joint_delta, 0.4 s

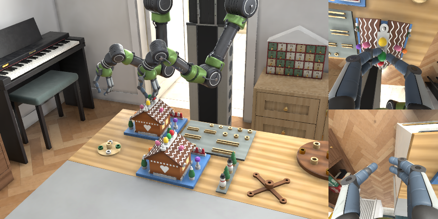R joints 26 -7 133 -37 -92 -127, 384 -445 114, 17 -12 -98, -3 99 -13, 25, tips 0 -21 146, 12 21 147, -12 21 147. L joints -30 29 104 35 -106 139, 507 -97 195, 0 1 -100, 1 -100 -1, 9, tips 0 13 145, 12 -12 146, -12 -13 147. Torso joints 565. Base. Camera 1863 635 951, -79 -39 -48, -41 91 -7

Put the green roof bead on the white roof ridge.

R500500500500500500501t500500500i500500500m500501500 L502499503501498499491t500492497i500506498m500508497 B500500500
